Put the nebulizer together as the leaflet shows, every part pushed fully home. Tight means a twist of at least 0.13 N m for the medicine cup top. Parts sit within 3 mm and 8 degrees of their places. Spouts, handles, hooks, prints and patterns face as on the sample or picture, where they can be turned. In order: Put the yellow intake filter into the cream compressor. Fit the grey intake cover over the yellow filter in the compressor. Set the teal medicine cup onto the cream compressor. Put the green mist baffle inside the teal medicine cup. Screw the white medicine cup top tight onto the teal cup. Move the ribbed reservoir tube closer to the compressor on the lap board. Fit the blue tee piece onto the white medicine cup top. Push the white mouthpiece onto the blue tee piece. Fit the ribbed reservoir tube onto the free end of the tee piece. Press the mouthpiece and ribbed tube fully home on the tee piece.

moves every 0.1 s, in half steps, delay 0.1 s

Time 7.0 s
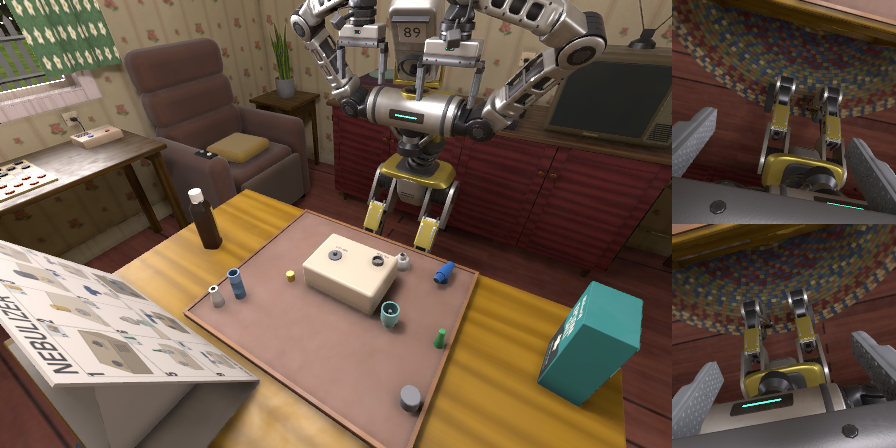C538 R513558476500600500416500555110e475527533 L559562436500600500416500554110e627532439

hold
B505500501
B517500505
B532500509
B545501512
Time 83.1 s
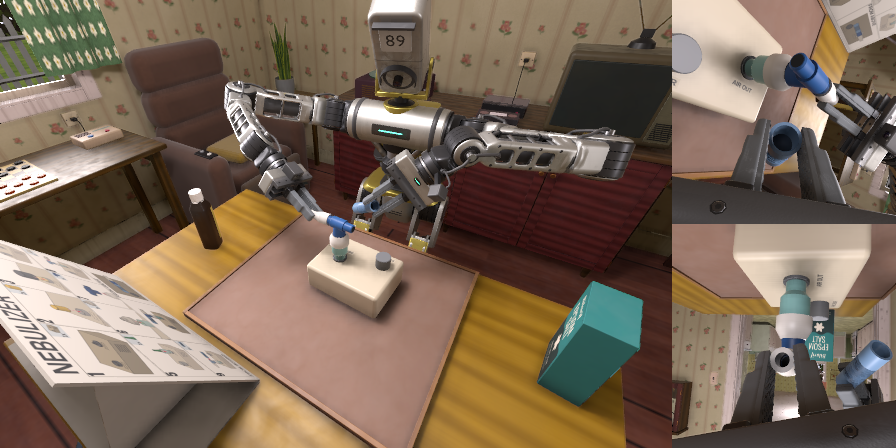C538 R483604385562548438558526578017e425570486 L514599382421562502440422517024e627577390

L528498450527478506500
L528498450528478504500
L527496452530480505500
L525498453530480505500
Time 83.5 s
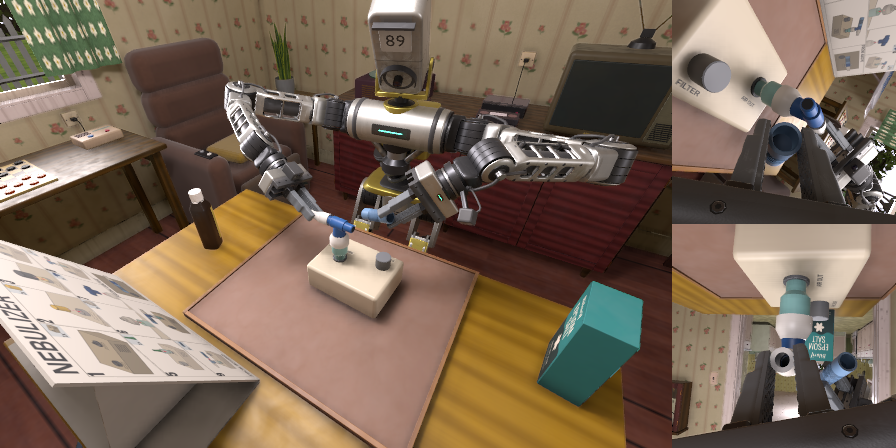C538 R483604385562548438558526578017e425570486 L520599371418557503443419490024e632580392

L520500456528480504500
L510504461527480506500
L499508468527478506500
L486514477530478505500
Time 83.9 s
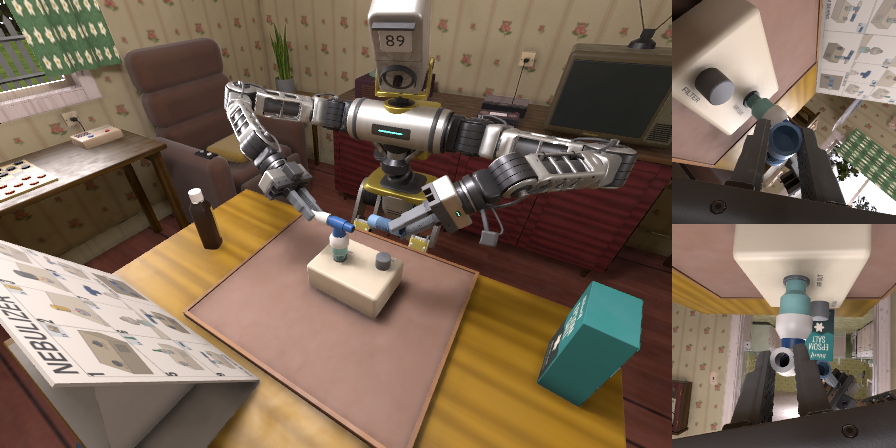C538 R483604385562548438558526578017e425570486 L522599363416554502449421467024e633582393

L476518484528480504500e488496492
L471518491524484505500e486494491
L474514496518488503500
L484508499510492501500
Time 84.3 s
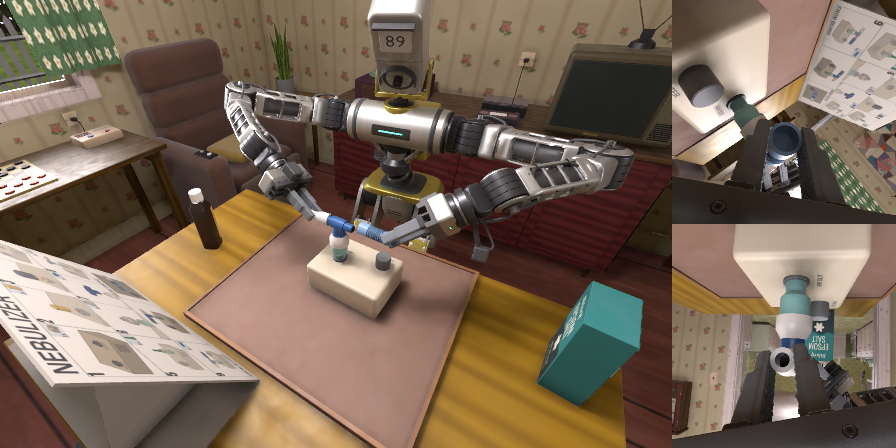C538 R483604385562548438558526578017e425570486 L517603360414550501458429444024e629582390

hold
hold
hold
L499502502
L499504504500498500500
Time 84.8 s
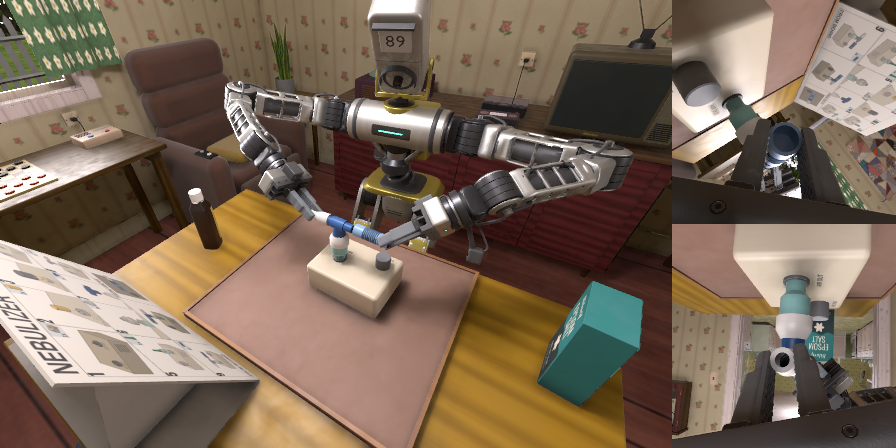C538 R483604385562548438558526578017e425570486 L516604360414550500459429442024e629581390

L496504505
L492502506
R503500499 L489502507
L489502509
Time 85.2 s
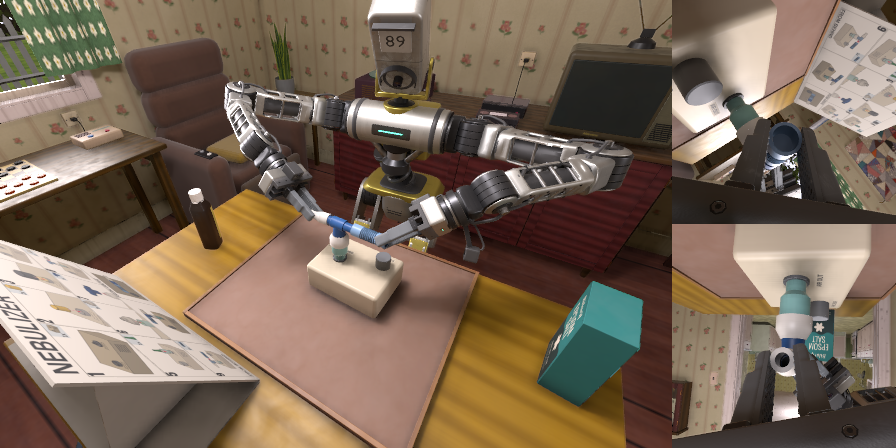C538 R483604385562548438558526578017e425570486 L514604362414550499460429442024e628581390

R505502497 L489500509
R508502496 L486500510
R509502497 L481500513
L476502518
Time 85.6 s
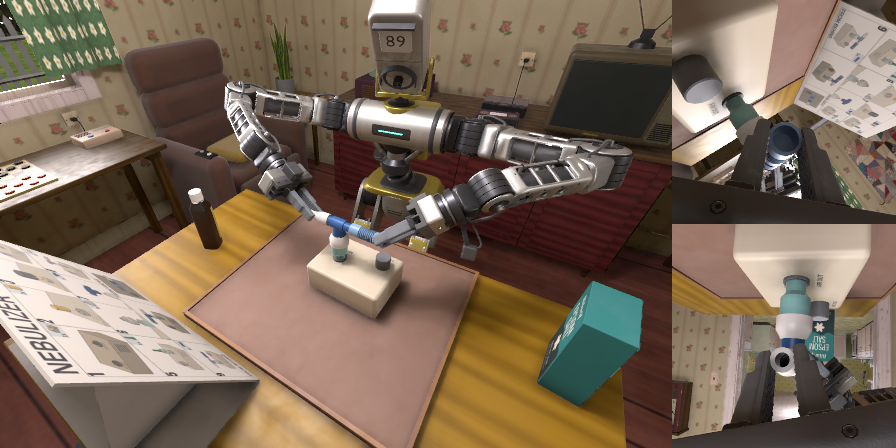C538 R483604385562548438558526577017e425570486 L514604362414551498460429442024e628581390

L475502521
R514502494 L475502521
R519502491 L472502523500504500500
R526502489498498499500 L469504526
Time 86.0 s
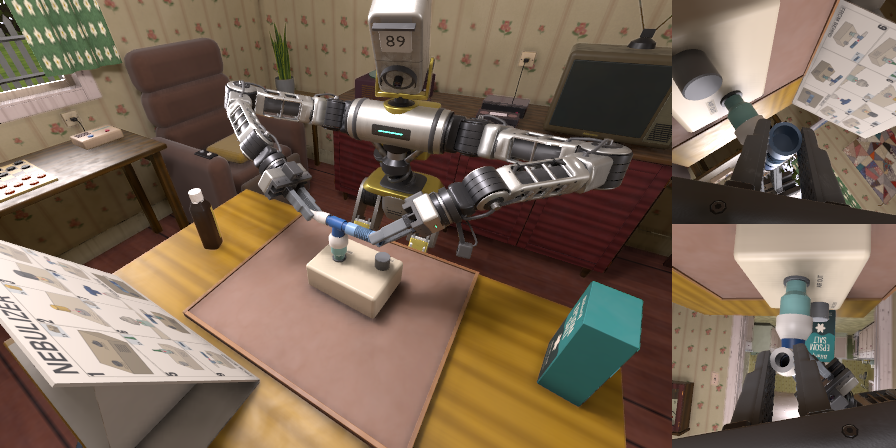C538 R483604385561549438558526577017e425570486 L512604363414551497460429442024e627580389

L469504526
hold
R516502495 L485502516
R509502499 L493502510
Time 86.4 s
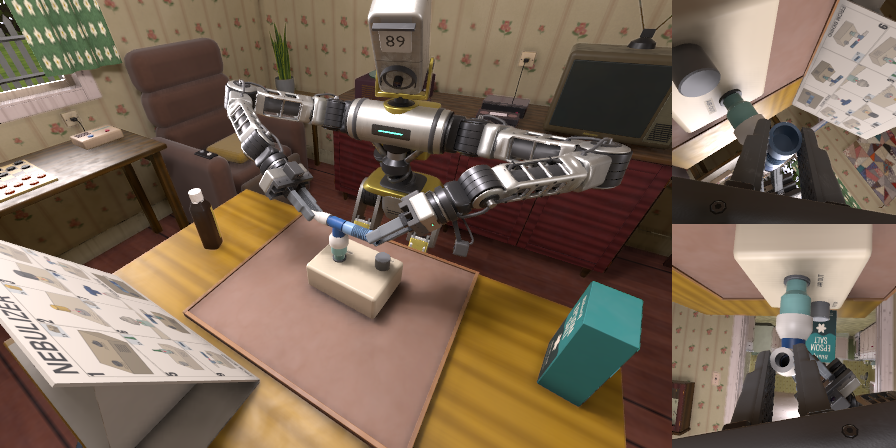C538 R483604384561548437558526577017e425569486 L511604364414551496460429442024e627580389

R504502499 L496500507
R502502501 L499500504
hold
R500500500
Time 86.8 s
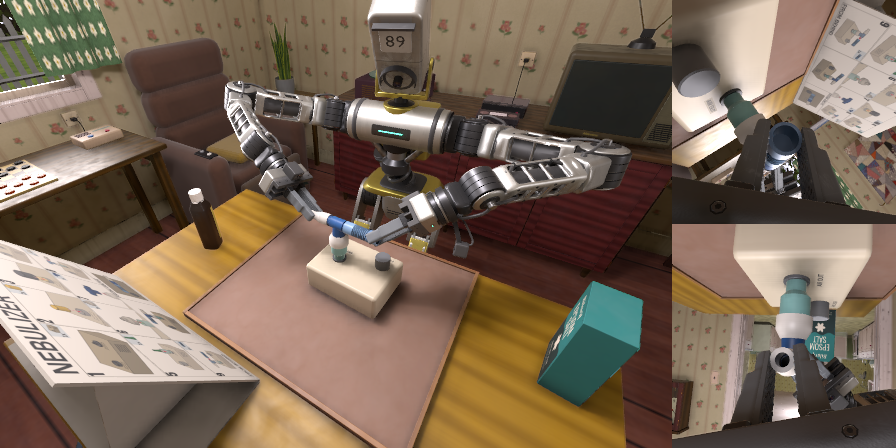C538 R483604384562548437558526577017e425570486 L511604363414551497460429442024e627580389

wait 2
R506502500 L493500508
R511502497 L486502512
R519502493 L480502517
R524502491 L475504521
R529504488 L469504526
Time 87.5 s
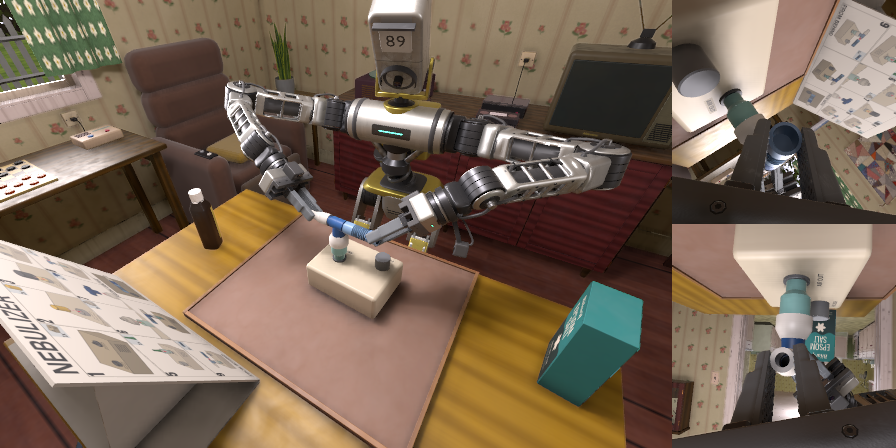C538 R484604384561548437558526577017e425570486 L511604364414551497460429442024e626580389

R533504487 L468504528
L470504529
R531504489 L471504527
R523504493 L479502521
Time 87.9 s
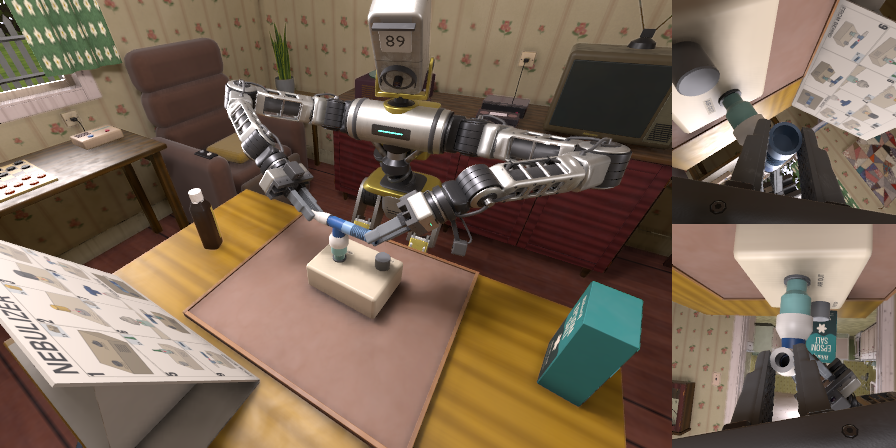C538 R484604384561549437559526577017e425569486 L511604364414551495461429442024e626579389

R514502496 L488502513
R507502498 L493500508
R502502501 L499500504
hold
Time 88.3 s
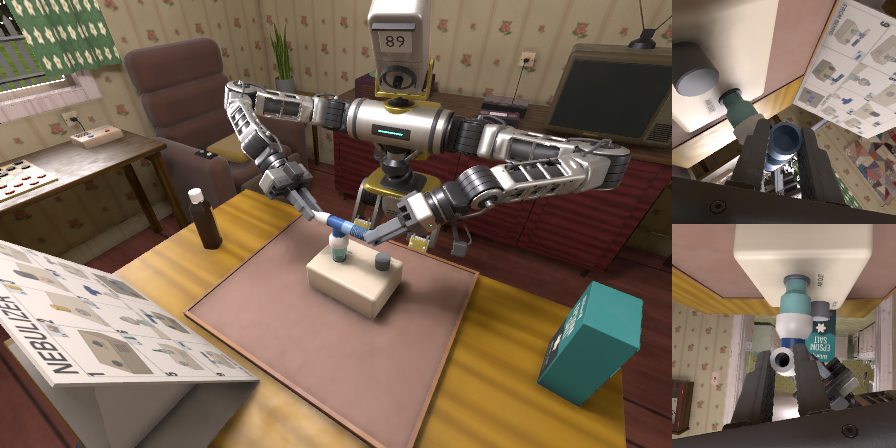C538 R484604384561548437558526577017e425570486 L510604364414551497460429442024e626580389

L501500503
hold
hold
R500502500500500500518 L501500503502502501517
hold
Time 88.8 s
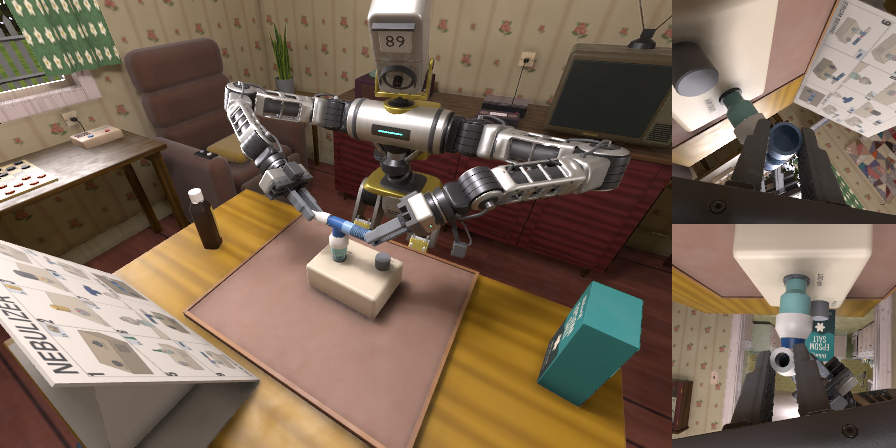C538 R484604384562548437558526577018e425570486 L510604364414551498460429442024e626580389

hold
R500498500 L500500500
hold
hold
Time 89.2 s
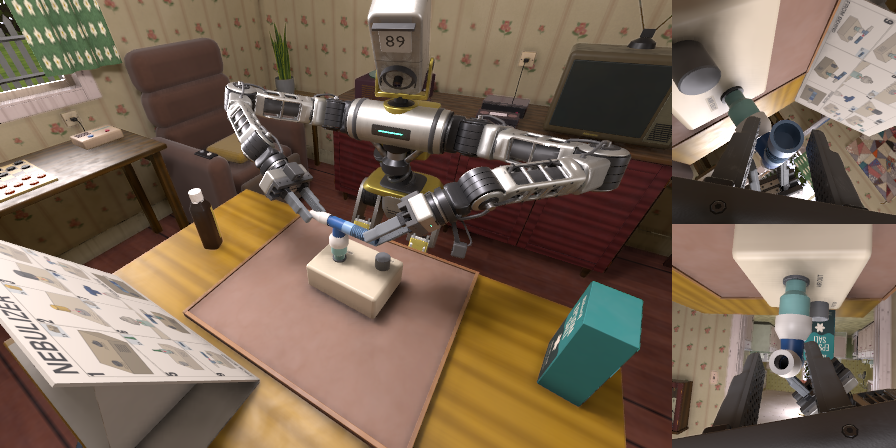C538 R484604384562548438558526577035e425570486 L511604364414550499460429442041e626581389

R493494508 L508494500
R481484519 L527484502e521496513
R477474535500500500535 L544472507500500500535e537492524
R479466548e492488552 L554464517
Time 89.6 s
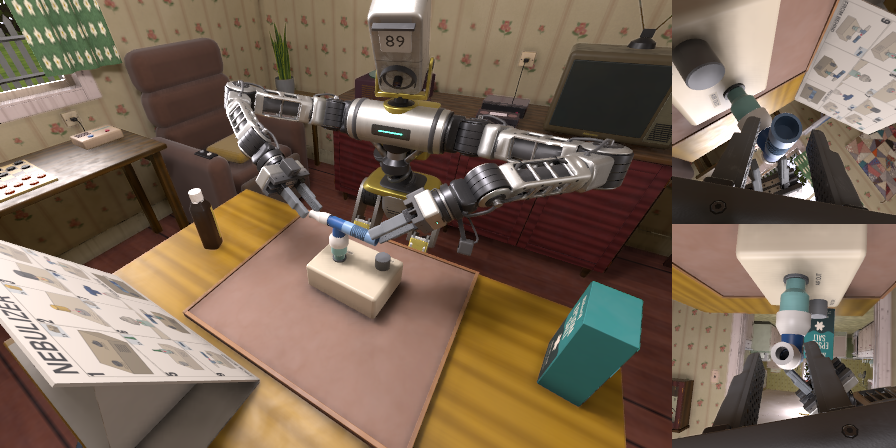C538 R480601389562548437558526577053e423570491 L516601365414550499460429442058e630580391

R482460557e494484561 L557458526
R490454566 L560454535
R496458561 L556458536
R498466547 L543466530
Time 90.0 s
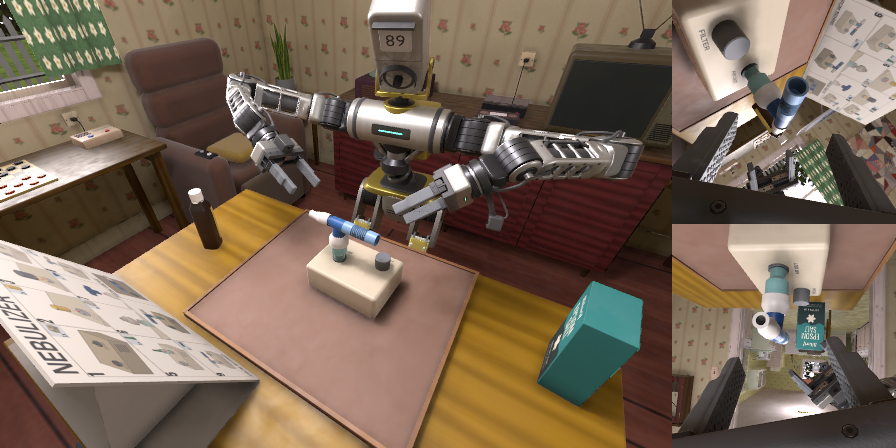C538 R478592402562548437558527577070e422568505 L529591372414550499460429442076e641581399

R499480531 L526480518
R498492512 L510492507
R499498502
hold
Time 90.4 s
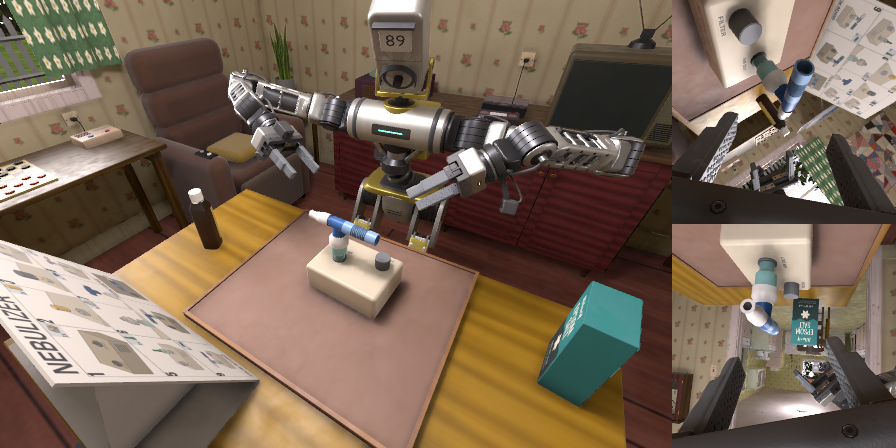C538 R478589406562548438558526577070e422568509 L532589374414551499460429442076e643581402

hold
R499518477500498500460 L483518482500500500460
R499540456500498500460 L464538462500500500460
R497554441502498501460 L451552447500500500460
R498556439502498501470 L449552447498500499479
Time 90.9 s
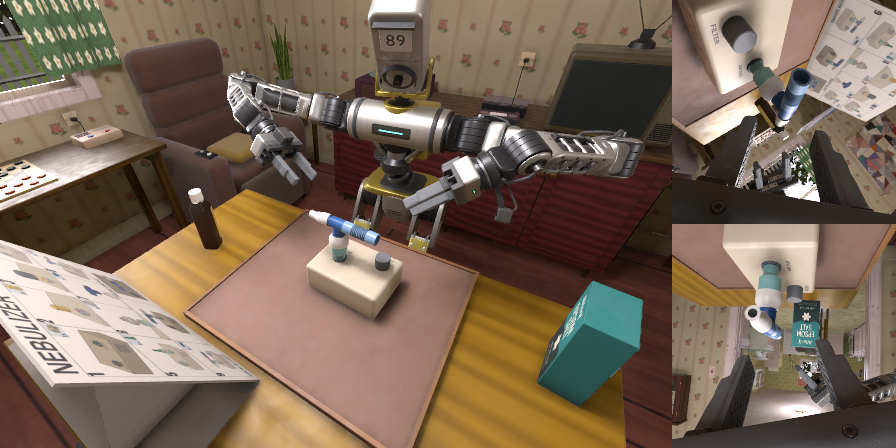C538 R477595400562548438557526578028e422569501 L527594369414551499459430442023e638581397

R500550446 L454548452
R499542456 L462540461
R499522475 L478522476
R500506492 L494508492
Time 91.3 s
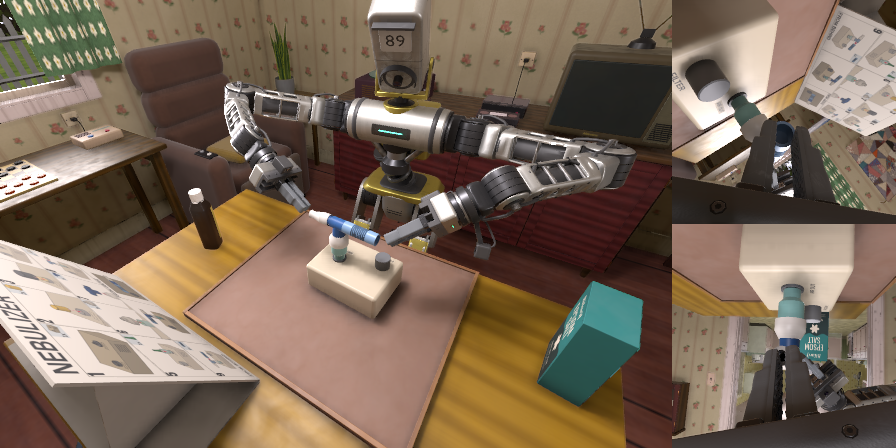C538 R477605389563549439556526579005e423573491 L518604359414551499459429442015e630582391

hold
L502500501500500500500
hold
L499498502
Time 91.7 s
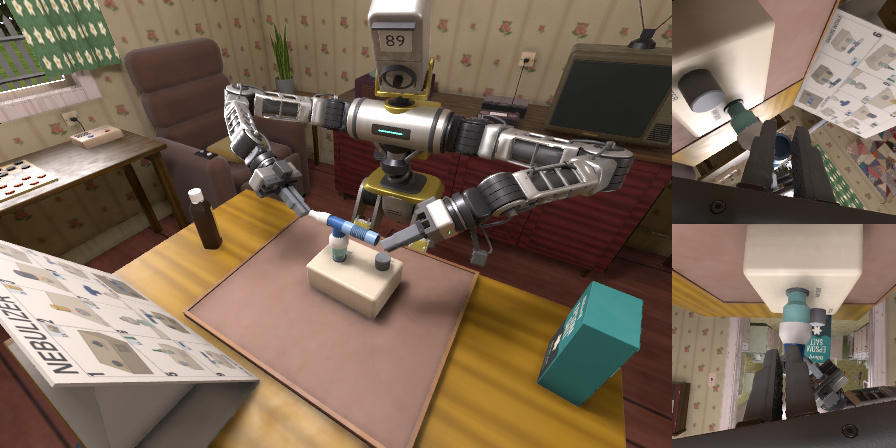C538 R477605388563549439556526579005e423573491 L517604359414551499459429442015e630582391

R503502497 L494498505
R508502494 L489498507
R511502493 L489500509
R510500495e505492491 L491500508
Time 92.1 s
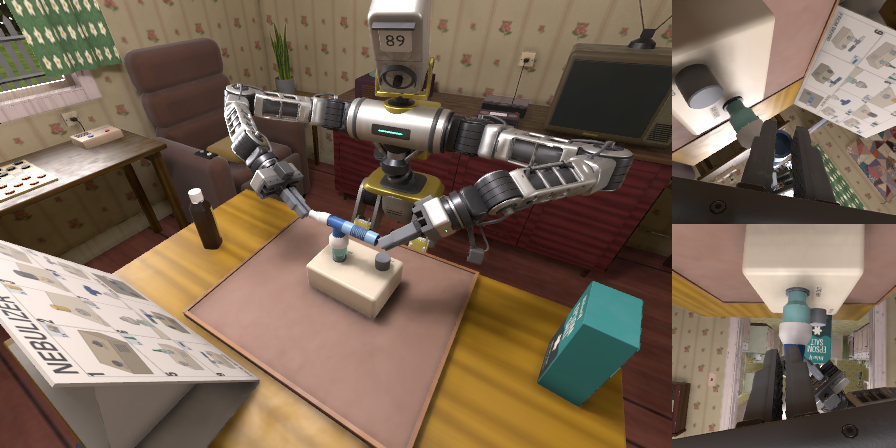C538 R479605387563549439556526579005e423573489 L516604360414551499459429442015e629582390

R510500495e504492493 L491500508
R510500495e502498492 L489500509
R514500494e503498490 L486500512
R519500493e506492487 L482502517
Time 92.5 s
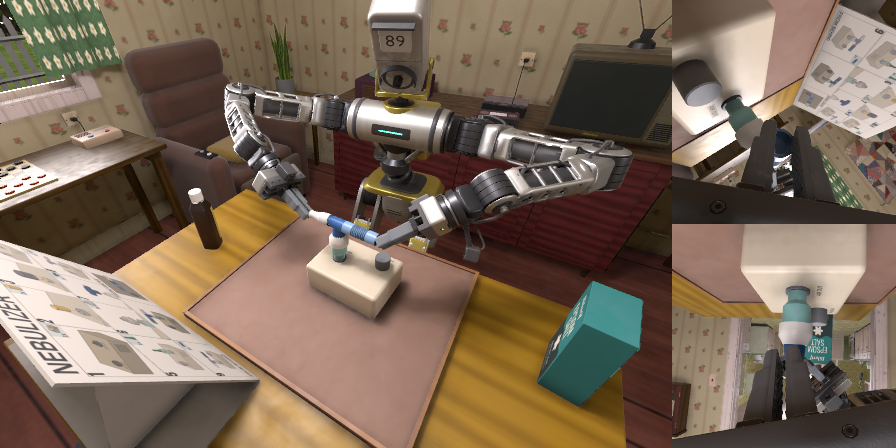C538 R479605387562549439557526578005e423572489 L515604361414551497460429442014e628581390

R526502491 L479502521
R531502487498496499500 L475502526
R536502484 L470502529e483486493
R543502482 L467504532
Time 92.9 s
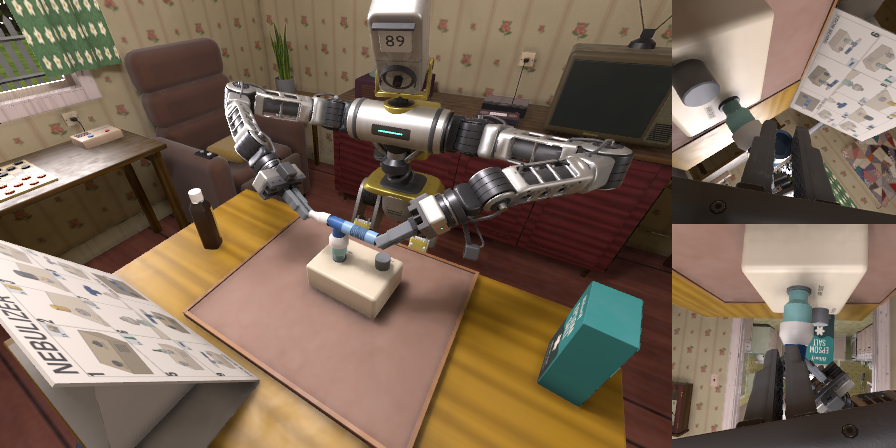C538 R479605386562549438557526578005e424571489 L515604360414551495461429441015e629581390

R546502481 L466504536
R548502481 L463504539
R550504482
R547504483 L464504537
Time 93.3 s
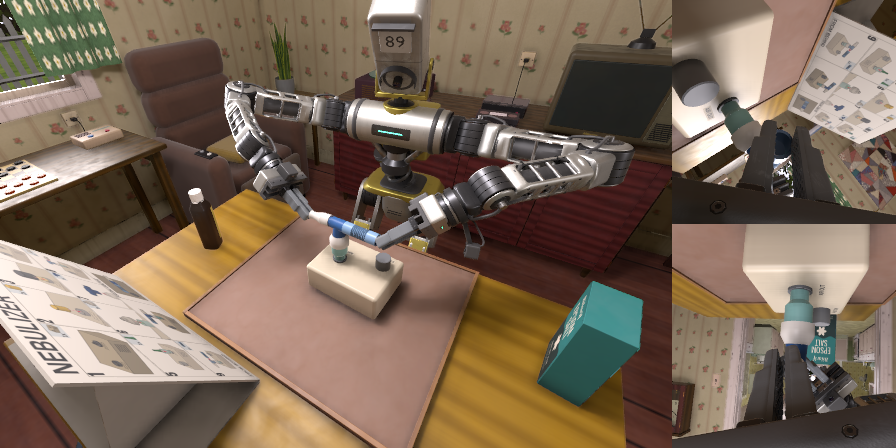C538 R480605386561549437558526577004e424570488 L515604360414551493462429441015e629579390

R537504488 L472504529
R525502493 L483502522
R516502496 L491502514
R509502499 L498500508
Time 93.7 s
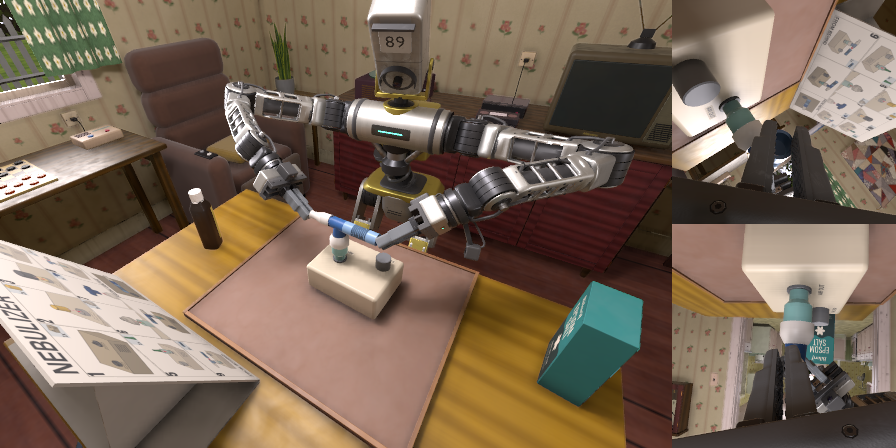C538 R480605386562549438557526578005e424571488 L515604360414551496461429441014e629580390

R506502500 L498502506
hold
hold
hold
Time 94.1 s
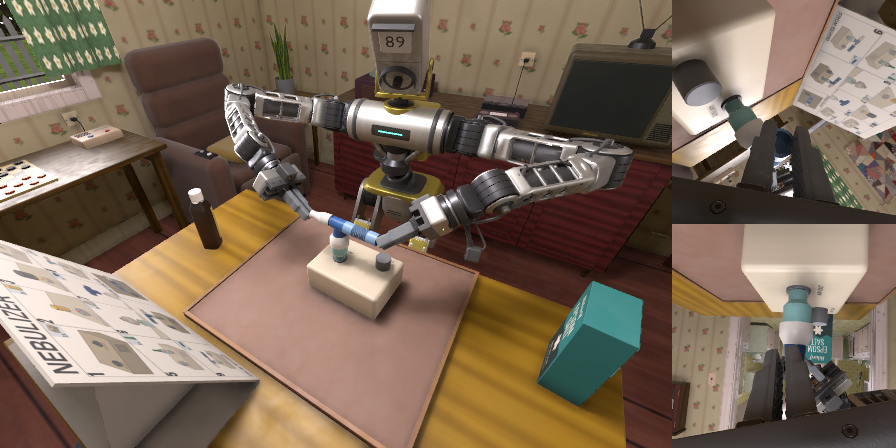C538 R480605386563548439556526578005e424572488 L515604360414551498460429442014e629581390

R514500496 L491500510
R521500494 L485502516
R528500492 L478502523
R535500488 L473502527
R540500485 L467504532
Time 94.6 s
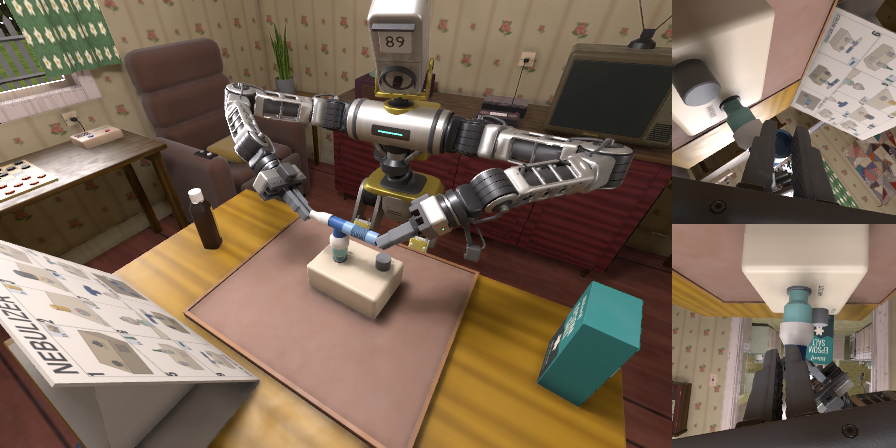C538 R480606386562549438557526578005e424571488 L515604360414551496461429441015e629580390

R545500484 L464504535
R547500483 L461504538
R548502481 L460504540
R500500500500500500500 L500500500500500500500
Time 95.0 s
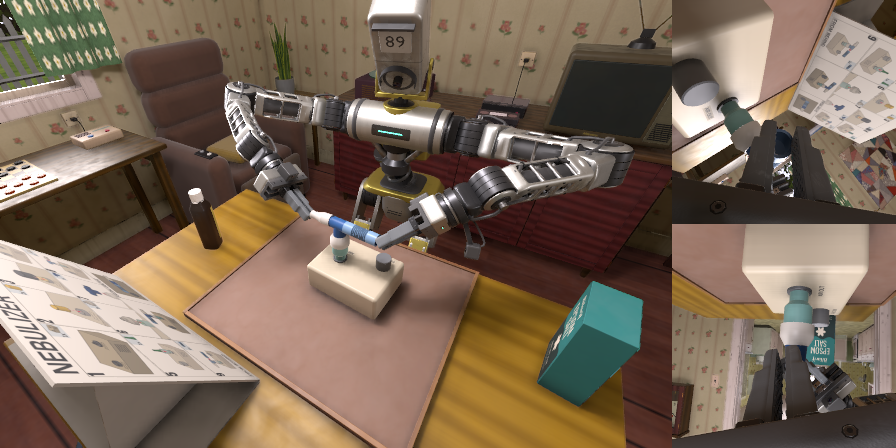C538 R480605386561549438558526577005e424571488 L515604360415552494462429441015e629580390

hold
R502502494
hold
hold
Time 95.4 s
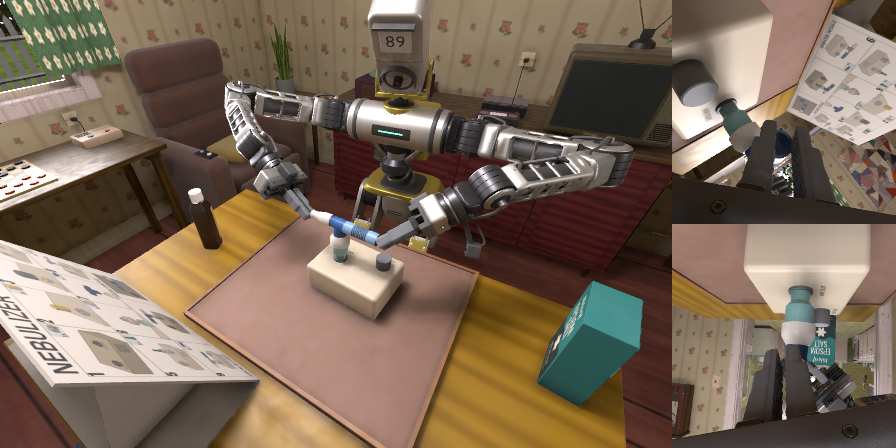C538 R480605386561550438558526577005e424571488 L515604360415552493462429441015e629580390

R501502503499498497500 L503504499502508501500
R500500506 L504504499502514501500
R503500505 L502502501501510503500
R504498499498500499500 L498500506
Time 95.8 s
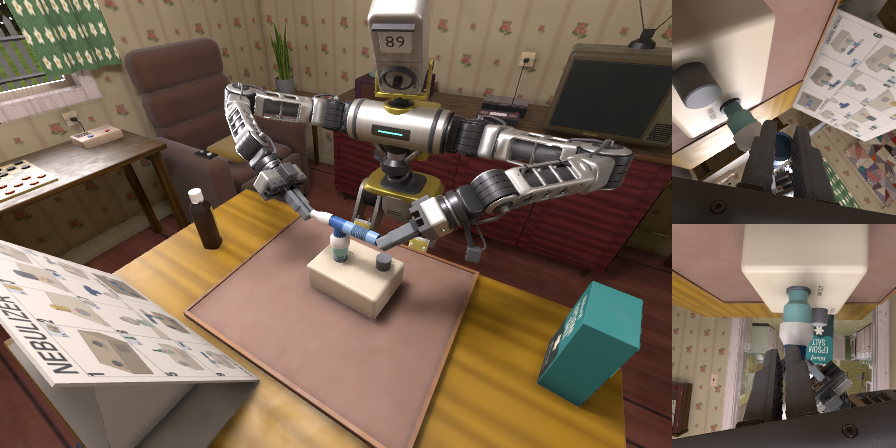C538 R480605387562549438557526578005e424572489 L515604360414551499458429443015e628582390

R508500496 L494500506500502500500
R514500494 L488502511502504501500
R521500492500498500500 L483500516502506501500
R526500491501496498500 L478500523502506501500
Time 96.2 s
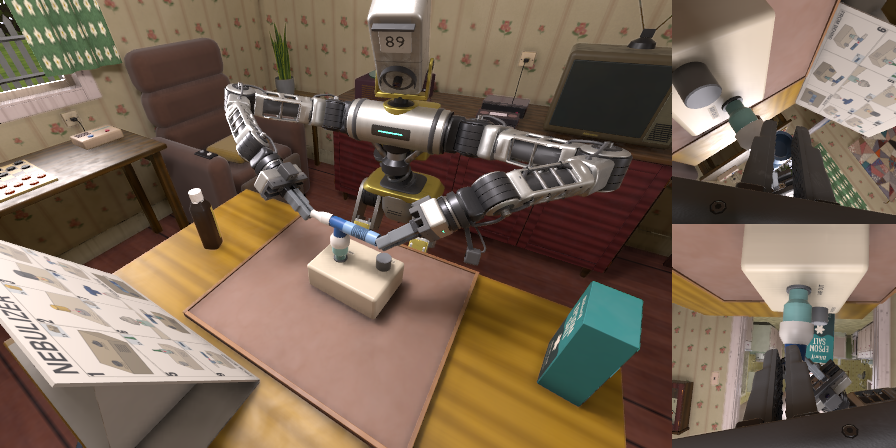C538 R480605386562548438558526577005e424572488 L515604360414551500458429443015e628582390

R533500489499494497500 L473502527501508503500
R536500486 L469504532
R536500486 L469504532502510501500
hold
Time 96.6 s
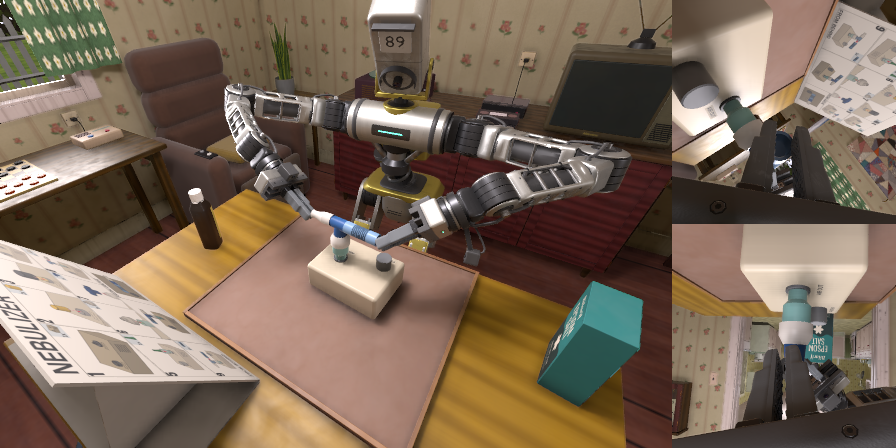C538 R481605386562548438557526578005e424572488 L515604360414550499459429443015e628582390

hold
R550500480 L460504542504514501500
R558502476497494497500 L454506548504516501500
R500500500500500500500 L501500498500500500500
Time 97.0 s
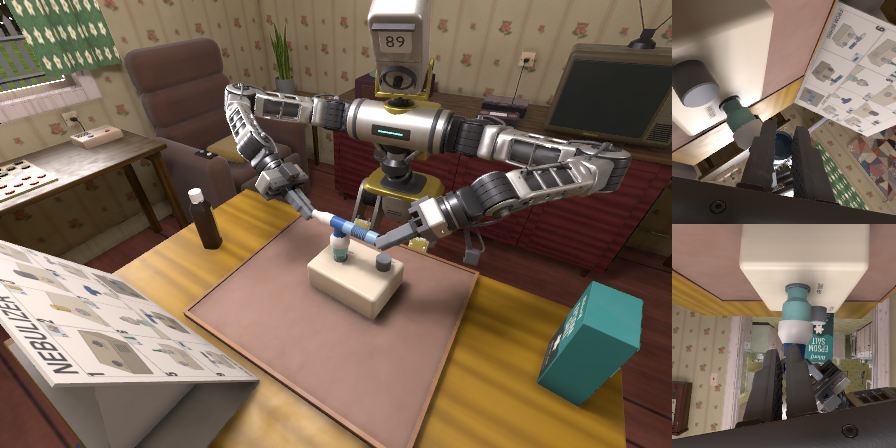C538 R481605386562548438558526578005e424572488 L515604360414551500459429443015e628582389

R500500500
hold
hold
hold
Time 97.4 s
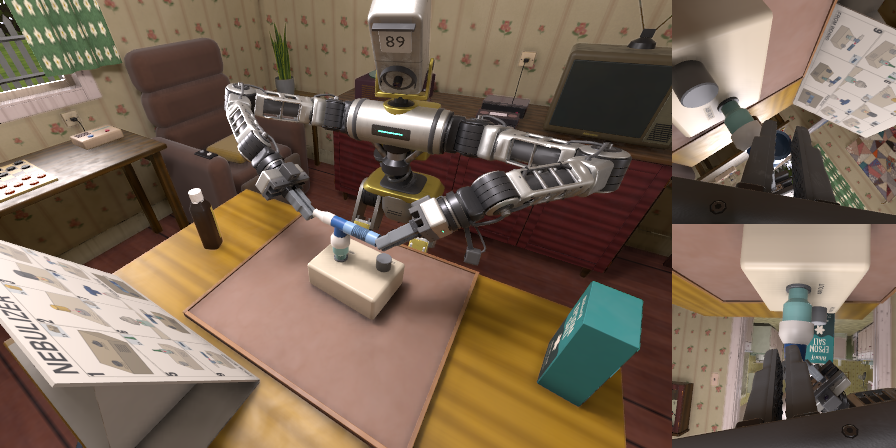C538 R481605386562549438558526577005e424572488 L515604359414551499459429443015e628582389

R499498502500500500540 L503500499500502500540
R485496516500500500540 L521496492500500500540
R470488537500500500540 L545488484500500500540
R470468562500500500540 L563468492500500500535
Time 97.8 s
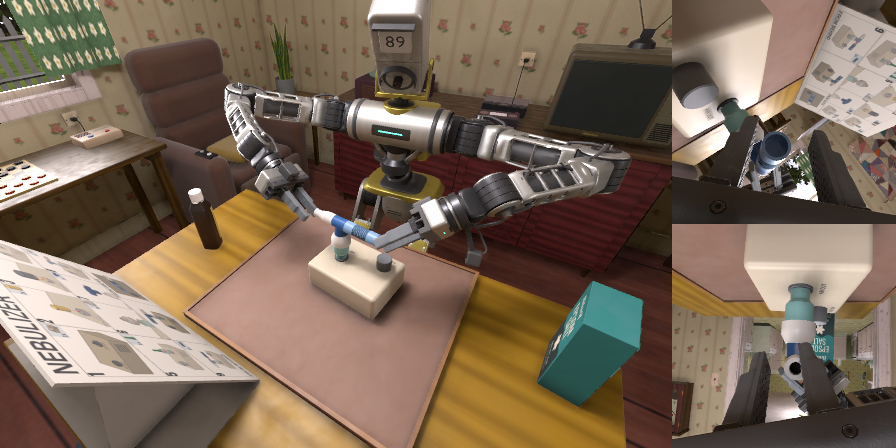C538 R479605388562549438558526578045e423572492 L518604358414551500459429443068e630583391

R479452575500500500540 L572452505
R487454569 L565452512
R490464551 L550464509
R494482525 L524482503
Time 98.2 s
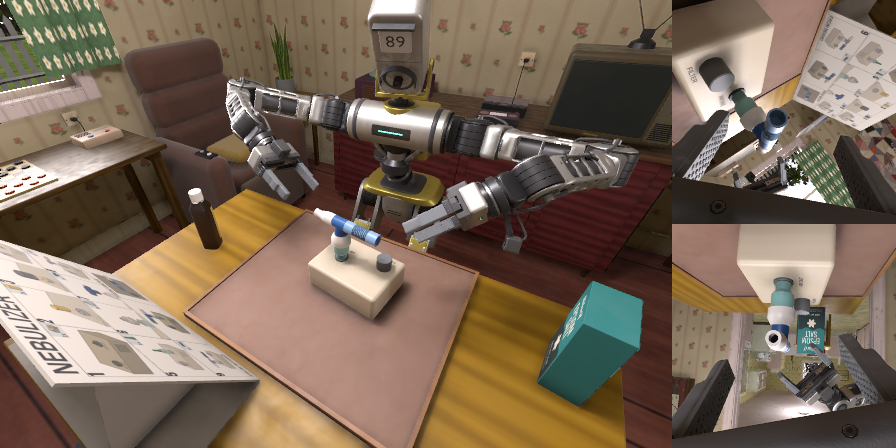C538 R475596403561548438558526577090e421572507 L532594359414551499459429443090e639583397

L506496500
R500500500
L500500500
hold
